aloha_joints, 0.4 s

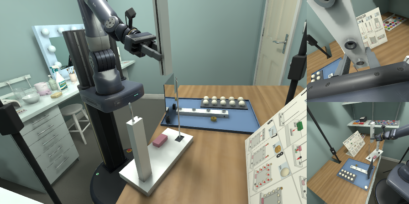R joints 9 4 124 -46 -18 38, 499 -22 372, 90 8 -42, 8 -100 0, 40. Torso joints 580. Base. Camera 843 -413 454, -66 62 -43, 72 68 -12
[0.165, 0.075, 2.172, -0.795, -0.319, 0.664, 0.36, 0.580, 0.000, 0.000, 0.000]

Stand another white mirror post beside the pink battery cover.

[0.031, 0.144, 2.178, -0.349, -0.338, 0.284, 0.00, 0.580, 0.000, 0.000, 0.000]
